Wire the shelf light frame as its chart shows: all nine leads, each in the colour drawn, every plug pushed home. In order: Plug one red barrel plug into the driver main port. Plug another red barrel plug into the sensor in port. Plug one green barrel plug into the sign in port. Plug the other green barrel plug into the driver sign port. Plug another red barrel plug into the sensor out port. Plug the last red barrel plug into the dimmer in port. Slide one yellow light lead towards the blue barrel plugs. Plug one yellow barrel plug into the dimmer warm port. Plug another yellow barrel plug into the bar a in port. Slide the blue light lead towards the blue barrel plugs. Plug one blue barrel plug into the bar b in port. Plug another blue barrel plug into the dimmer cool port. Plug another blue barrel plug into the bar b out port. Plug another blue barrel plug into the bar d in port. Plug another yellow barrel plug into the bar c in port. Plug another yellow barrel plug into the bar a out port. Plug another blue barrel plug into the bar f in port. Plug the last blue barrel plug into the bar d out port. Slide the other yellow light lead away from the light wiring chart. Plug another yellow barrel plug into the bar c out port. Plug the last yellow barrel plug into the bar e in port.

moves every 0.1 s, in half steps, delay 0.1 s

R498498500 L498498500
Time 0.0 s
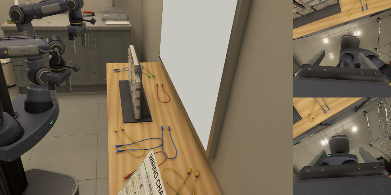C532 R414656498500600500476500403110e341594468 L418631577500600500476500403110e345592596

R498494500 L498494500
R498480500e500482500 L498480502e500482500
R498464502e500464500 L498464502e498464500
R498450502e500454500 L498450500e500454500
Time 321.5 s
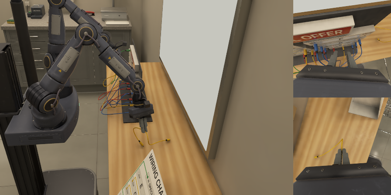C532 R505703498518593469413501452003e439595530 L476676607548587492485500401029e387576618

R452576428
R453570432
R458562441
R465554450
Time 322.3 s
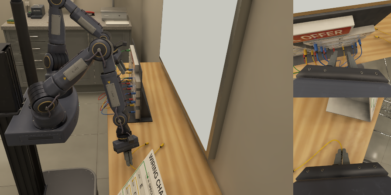C532 R488733471518593469413500452003e456606515 L476676607548587492485500401029e387576618

R470544458
R477532469
R488516485
R494504495
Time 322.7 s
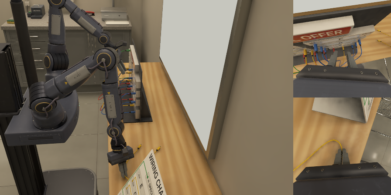C532 R482742463517594469412500452003e462613505 L476676607548587492485500401029e387576618

hold
hold
R498498500500500500527
hold
hold
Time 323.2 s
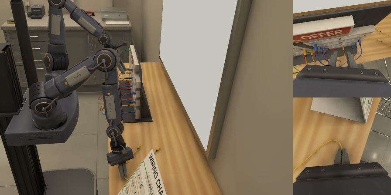C532 R482742463518594469413500452003e462613505 L476676607548587492485500401029e387576618

hold
hold
hold
R500488500
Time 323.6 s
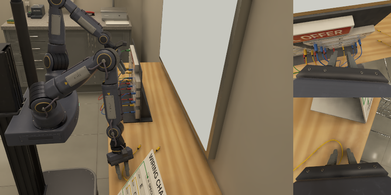C532 R482742463517594469413500452030e462613505 L476676607548587492485500401029e387576618

R500468500 L496500502
R497446506500496500500 L494500503500496500500
R496428518500492500500 L491500505500494498500
R496418538498480498500 L491500505500494498500
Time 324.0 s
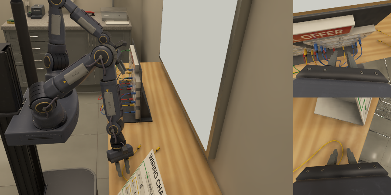C532 R482736463518594469413500451030e459608505 L476676607548587493486500401029e386576618

R493420564498466498500 L491502507500494500500
R490426585498456496500 L493504507500492500500
R491428598498450496500 L493502507500492500500
R491432596498450496500 L493500505500494498500
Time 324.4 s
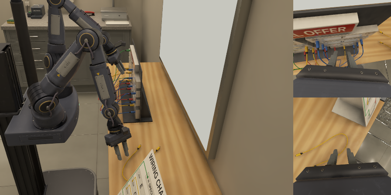C532 R481719476526593474426502432030e443593512 L475677609549587496491500400029e386576617

R490436589498452496500 L494500503500496498500
R492448576498460496500 L496500502500496500500
R494464552500472496500 L496500502500496500500
R497480528500486498500 L496500502
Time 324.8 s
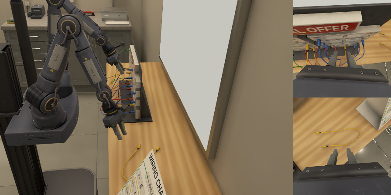C532 R479706495537592484454503411030e424582516 L474677610550587497495500400029e385576617

R497492510500494500500
R498498502
hold
R500498500
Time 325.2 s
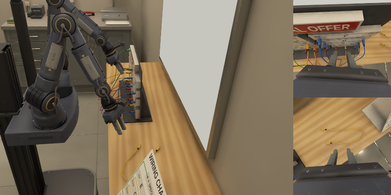C532 R479704499538591486460503408030e421581515 L473678610550587498495500400029e385576617

B500497500
B499490500
B497480500
B496469500
